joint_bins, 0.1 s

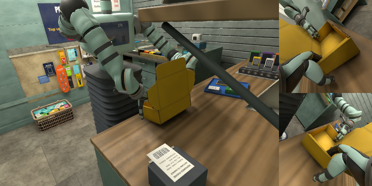R joints 105 37 -144 85 29 29 36, 500 -132 929, 17 -2 -98, -2 100 -2, 59, tips 13 2 105, 18 74 106, 3 74 105. L joints 33 30 -30 91 79 -75 -25, 505 114 908, 24 3 -97, -25 97 -3, 32, tips 13 -16 104, 18 -62 105, 4 -60 105. Torso joints 338. Base. Camera 955 -521 1311, -72 55 -43, 63 78 -6

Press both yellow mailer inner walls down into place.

126 126 128 124 127 130 128 142 128 128 128 128 128 128 128 128 128 128 127 128 125 127 130 125 53 128 128 128 128 128 128 128 127 128 128 128 128 128
